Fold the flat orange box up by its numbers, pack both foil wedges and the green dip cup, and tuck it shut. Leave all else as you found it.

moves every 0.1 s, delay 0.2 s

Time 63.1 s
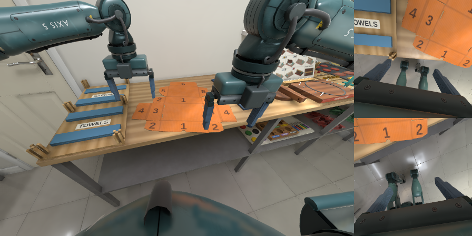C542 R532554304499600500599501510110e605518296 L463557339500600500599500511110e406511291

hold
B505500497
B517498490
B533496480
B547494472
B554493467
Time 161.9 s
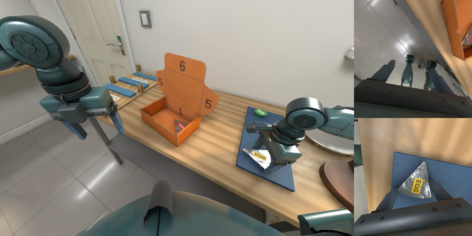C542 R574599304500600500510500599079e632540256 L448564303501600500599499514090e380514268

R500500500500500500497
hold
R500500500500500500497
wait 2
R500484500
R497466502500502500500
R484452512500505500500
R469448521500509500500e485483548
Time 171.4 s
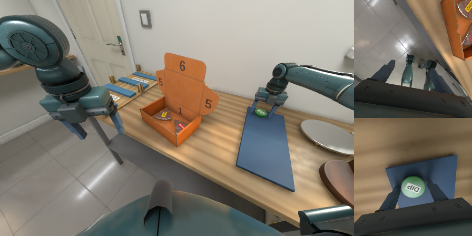C542 R606598368500600500589500454067e612537294 L448564303501600500599499514090e380514268

hold
R500500500500500500497
hold
R500500500500500500497
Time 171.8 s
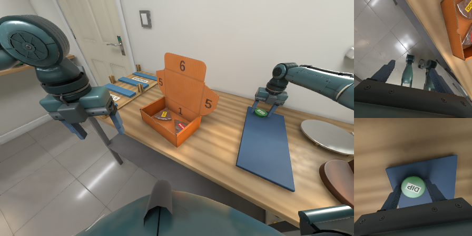C542 R606598368500600500589500454061e612537294 L448564303501600500599499514090e380514268

hold
R500500500500500500497
hold
R500500500500500500497
hold
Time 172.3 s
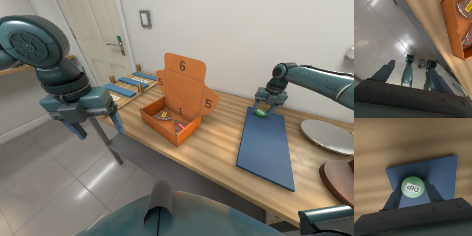C542 R606598368500600500589500454056e612537294 L448564303501600500599499514090e380514268

R500500500500500500497
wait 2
R500485500
R497468500
R483453499
R467449495
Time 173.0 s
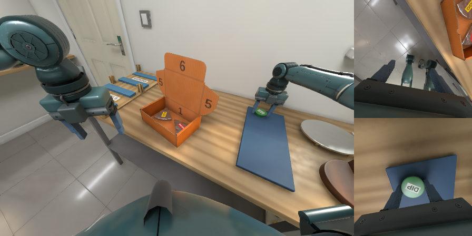C542 R606594368500600500589500454055e612535293 L447564303501600500599499514090e380514268

R457461487
R454479476e507491490
R451491464500501500500e511494486
R445495455e511496486
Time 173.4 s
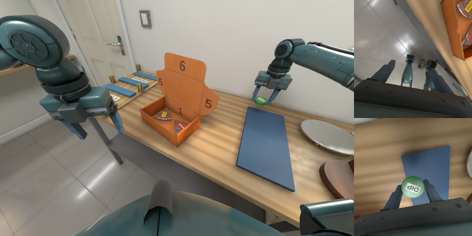C542 R592576364500600500589500454055e613529292 L448564303501600500599499514090e380514268

R441497448e508499490
R439497444e504496494
R439498442
R440499444
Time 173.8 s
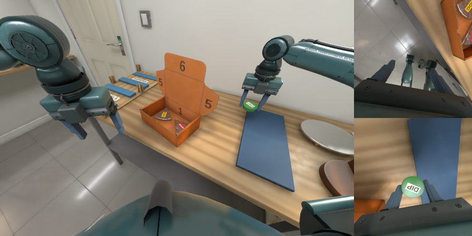C542 R569574344501600500588500453055e616528287 L448564303501600500599499514090e380515268

R443499451500500501500
R448499458
R457500470e479489519
R463501483e478489519
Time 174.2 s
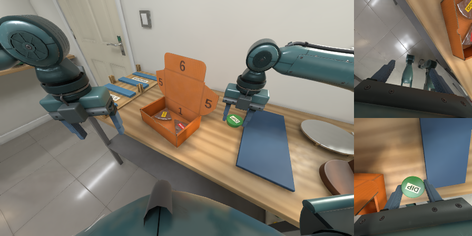C542 R544573322501600501588500453055e611525293 L448564303501600500599499514090e380514268

R463501498e470491523
R459502510e464494526
R452503522e455496529
R446503531e446497529
